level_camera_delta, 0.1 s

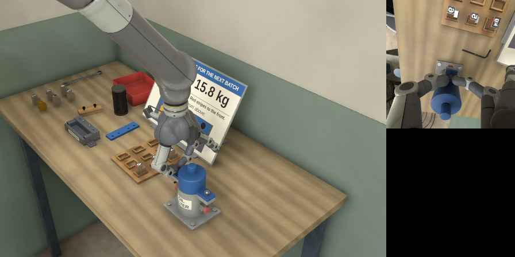R -40 715 877, 0 100 0, 66 0 75, 6, tips 0 -16 158, 30 122 159, 0 13 160, -30 123 158. Base. Camera 818, 0 56 83, 100 0 0

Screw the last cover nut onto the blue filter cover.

R501500500500552500495t500505498i500493505m500493497r500492506 B500500500
